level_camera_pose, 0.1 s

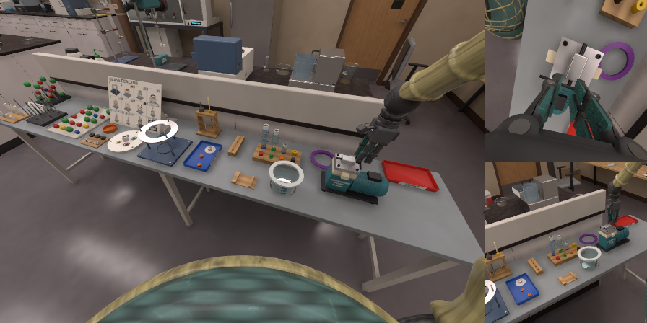R 475 476 494, 0 100 0, 28 0 96, 24. Base. Head 0 46. Camera 695, 0 72 70, 100 0 0
R619619374500600500528500596024 B500500500 E500500

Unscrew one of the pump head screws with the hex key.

R619619374500600500571500571024
